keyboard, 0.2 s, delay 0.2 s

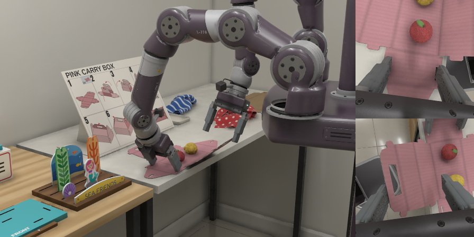R 135 463 1476, -34 91 -23, -82 -17 54, 92. L -36 542 1421, 32 81 49, 84 0 -54, 80. Base. Camera 561, 0 27 96, 100 0 0

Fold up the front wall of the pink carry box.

R> a24 r16 w18 k1 l1 x1
